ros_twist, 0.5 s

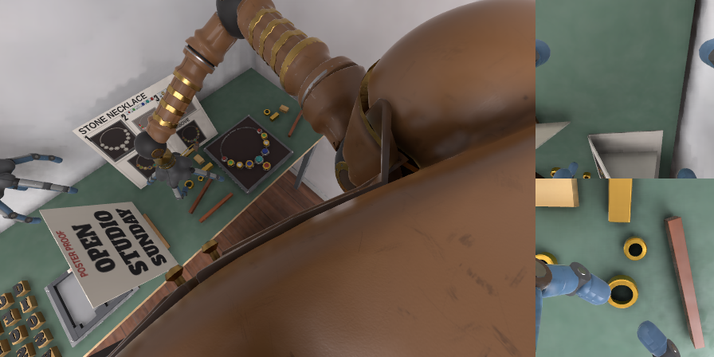R 539 35 39, 0 0 -100, -82 57 0, 44, tips 0 -32 163, 146 0 157, 0 32 163, -146 0 157. L 737 418 167, 2 -20 -98, 68 72 -14, 190, tips 0 105 179, 105 0 179, 0 -105 179, -105 0 179. Base. Camera 85 -33 809, 31 -25 -92, -61 -79 0

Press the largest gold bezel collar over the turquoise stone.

right_twist: {linear: {x: 0.009, y: 0.002, z: -0.065}, angular: {x: 0.00, y: 0.00, z: 0.00}}
right_gripper: {position: 0.045}
right_thumb: {thumb_x: 0.000, thumb_y: 0.000, thumb_z: 0.000}
right_index: {index_x: 0.000, index_y: 0.000, index_z: 0.000}
right_middle: {middle_x: 0.000, middle_y: 0.000, middle_z: 0.000}
right_ring: {ring_x: 0.000, ring_y: 0.000, ring_z: 0.000}
left_twist: {linear: {x: 0.000, y: 0.000, z: 0.000}, angular: {x: 0.00, y: 0.00, z: 0.00}}
left_gripper: {position: 0.190}
left_thumb: {thumb_x: 0.000, thumb_y: 0.000, thumb_z: 0.000}
left_index: {index_x: 0.000, index_y: 0.000, index_z: 0.000}
left_middle: {middle_x: 0.000, middle_y: 0.000, middle_z: 0.000}
left_ring: {ring_x: 0.000, ring_y: 0.000, ring_z: 0.000}
cmd_vel: {linear: {x: 0.000, y: 0.000}, angular: {z: 0.000}}
